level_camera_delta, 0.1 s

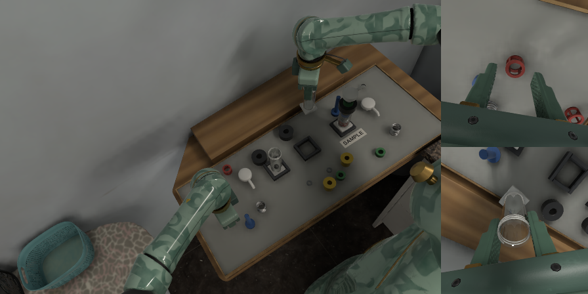R 95 818 581, 0 100 0, -25 0 -97, 34. L -159 912 264, -1 100 -1, -51 0 86, 46. Base. Camera 978, -17 87 45, 98 19 0

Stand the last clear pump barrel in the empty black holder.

R493500447499491500495 L500504500500500500500 B500500500
